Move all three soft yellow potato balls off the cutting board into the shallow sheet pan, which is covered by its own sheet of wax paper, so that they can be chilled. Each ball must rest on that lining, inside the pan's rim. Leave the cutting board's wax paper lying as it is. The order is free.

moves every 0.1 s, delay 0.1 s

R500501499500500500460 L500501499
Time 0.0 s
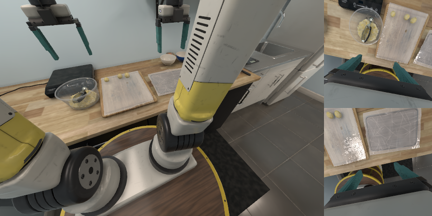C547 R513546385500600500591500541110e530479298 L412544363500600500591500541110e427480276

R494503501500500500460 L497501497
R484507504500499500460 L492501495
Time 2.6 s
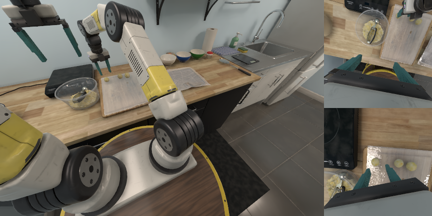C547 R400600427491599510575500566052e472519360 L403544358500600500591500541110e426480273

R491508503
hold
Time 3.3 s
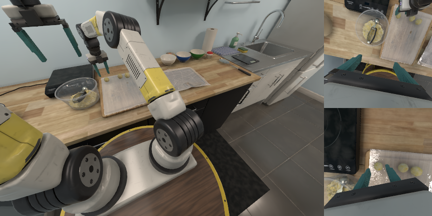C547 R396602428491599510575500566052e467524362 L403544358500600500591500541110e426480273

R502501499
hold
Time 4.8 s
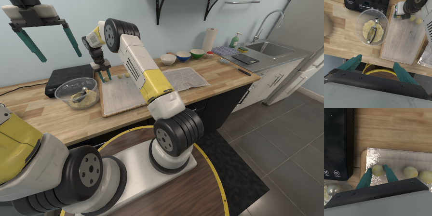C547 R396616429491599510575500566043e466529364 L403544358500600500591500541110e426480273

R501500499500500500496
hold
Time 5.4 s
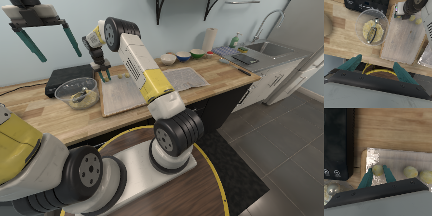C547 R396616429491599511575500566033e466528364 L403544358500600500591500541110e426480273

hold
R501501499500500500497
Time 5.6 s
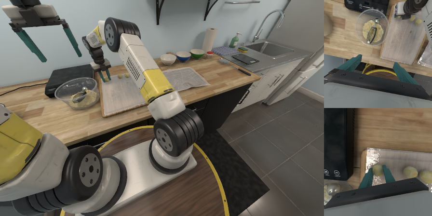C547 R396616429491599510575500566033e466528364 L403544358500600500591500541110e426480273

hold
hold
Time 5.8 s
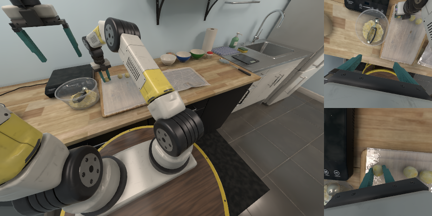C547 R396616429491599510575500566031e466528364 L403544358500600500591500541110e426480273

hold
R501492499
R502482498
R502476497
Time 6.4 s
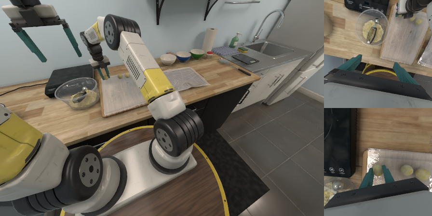C547 R397609429491599510575500566031e467526363 L403544358500600500591500541110e426480273

hold
R501501499
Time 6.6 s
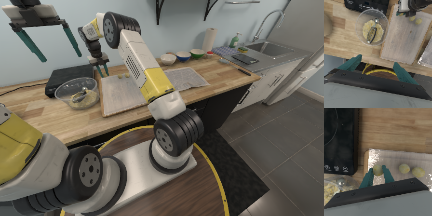C547 R397605428491599511575500566030e467525362 L403544358500600500591500541110e426480273

hold
R503500499
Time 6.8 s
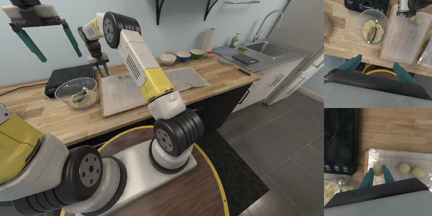C547 R397606428491599510575500566030e467525362 L403544358500600500591500541110e426480273

R511497499500501500500
R520495500
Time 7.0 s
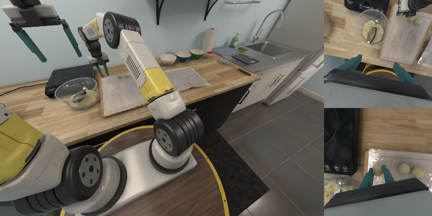C547 R397606428491599510575500566030e468524362 L403544358500600500591500541110e426480273

R530493502500502500500
R538493502500503500500
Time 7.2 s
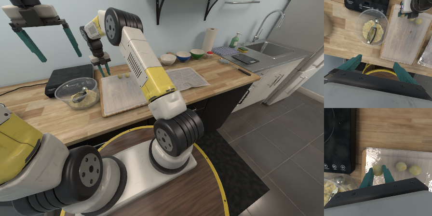C547 R401604429491599510576500565030e471521362 L403544358500600500591500541110e426480273

R545494502500504500500
R549495502500505500500
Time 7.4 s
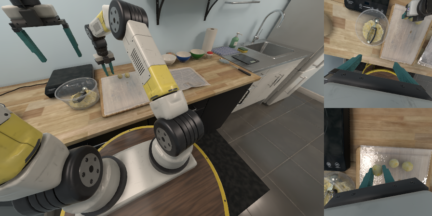C547 R409603429491599511577500564030e476516361 L403544358500600500591500541110e426480273

R552496503500505500500
R552496503500505500500
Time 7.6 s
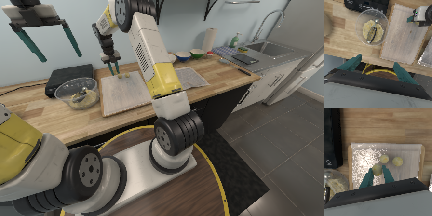C547 R420602430492599511580500561030e483511360 L403544358500600500591500541110e426480273

R552497502500506500500
R552499502499507500500
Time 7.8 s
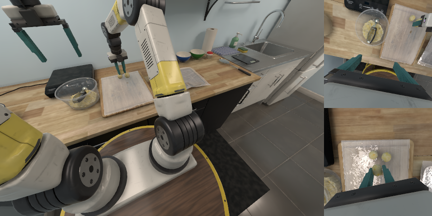C547 R431601431492599512582500558030e491506358 L403544358500600500591500541110e426480273

R552500503499507500500e528490496
R551500503500506499500e527490495
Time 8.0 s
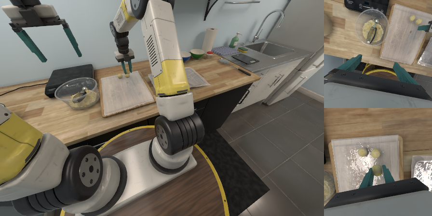C547 R443600431492599512585500553030e497502356 L403544358500600500591500541110e426480273

R551500502500506499500
R551500502500507500500
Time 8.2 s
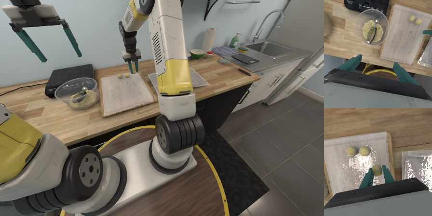C547 R454600432493599512587500549030e503500355 L403544358500600500591500541110e426480273

R551501502500507500500
R551502502500507500500
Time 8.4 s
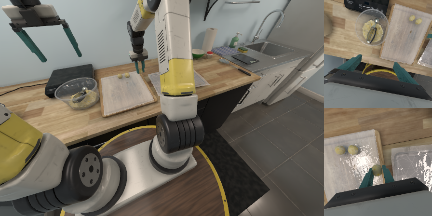C547 R466600433494599513590500544030e509498353 L403544358500600500591500541110e426480273

R551502503500507500500
R552502502500506499500
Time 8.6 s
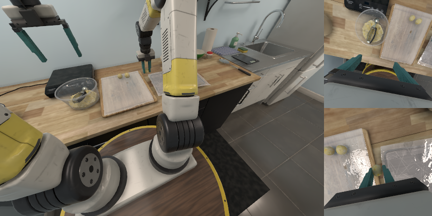C547 R477601434494599513592500539030e513496351 L403544358500600500591500541110e426480273

R551504502500506499500
R550504503500506500500
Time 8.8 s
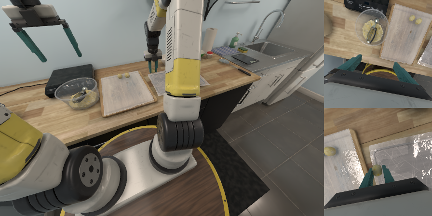C547 R489601434495599513594500535030e517495350 L403544358500600500591500541110e426480273

R551506502500505500500
R551507502500505500500
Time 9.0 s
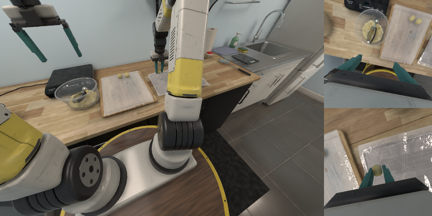C547 R500602435496599513595500530030e521495350 L403544358500600500591500541110e426480273

R550510502500505500500
R548513502500504500500 L500501499
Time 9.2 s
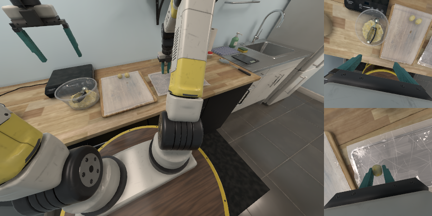C547 R511603436496599513596500527030e525496349 L403544358500600500591500541110e426480273

R541518502
R533523502500501499500
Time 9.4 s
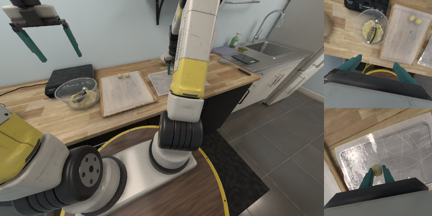C547 R522606437496599514597500524030e529497350 L403544358500600500591500541110e426480273

R522525502
R511523501
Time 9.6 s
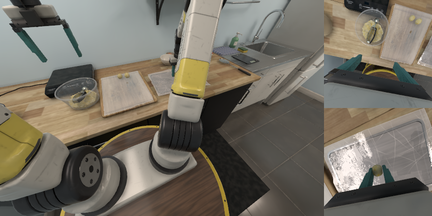C547 R530611437497599513597500523030e532499353 L403544358500600500591500541110e426480273

R504516500
R500510499
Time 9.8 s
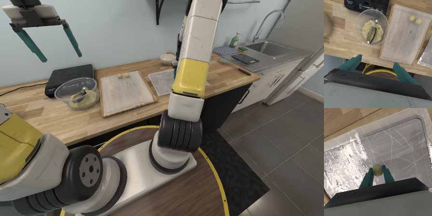C547 R533617438497599513597500523030e533501355 L403544358500600500591500541110e426480273

R500505499
hold
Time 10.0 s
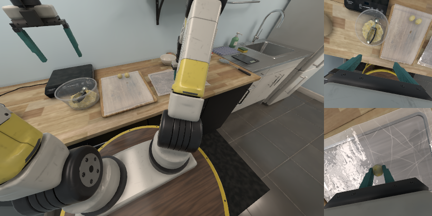C547 R533619438497599513597500523030e533502356 L403544358500600500591500541110e426480273

hold
hold
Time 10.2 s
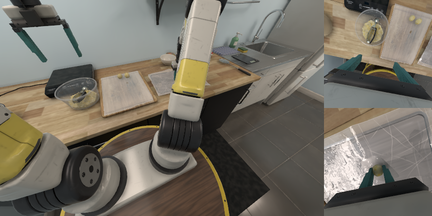C547 R533619438497599513597500523030e533502356 L403544358500600500591500541110e426480273

R499500499
hold
R498500499
R498500499
hold
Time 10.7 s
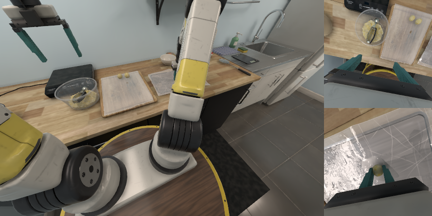C547 R533619438497599513597500523030e533502356 L403544358500600500591500541110e426480273

R499500499
hold
R500500499500500501523
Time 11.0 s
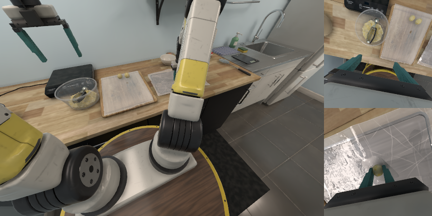C547 R532619438497599513597500523030e533502356 L403544358500600500591500541110e426480273

hold
hold
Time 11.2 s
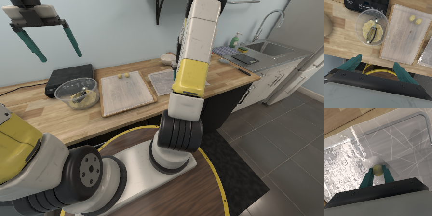C547 R532619438497599513597500523030e533503356 L403544358500600500591500541110e426480273

hold
hold
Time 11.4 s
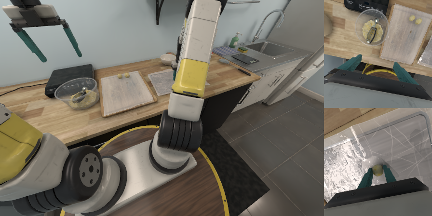C547 R532619438496599513597500523047e534503356 L403544358500600500591500541110e426480273

hold
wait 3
R498489498
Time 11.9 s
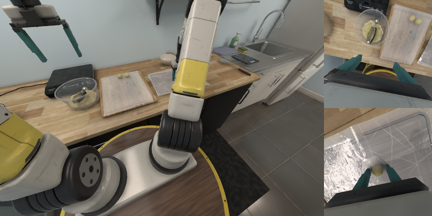C547 R532619438496599513597500523053e534503356 L403544358500600500591500541110e426480273

R495477497
R487469497500498500500
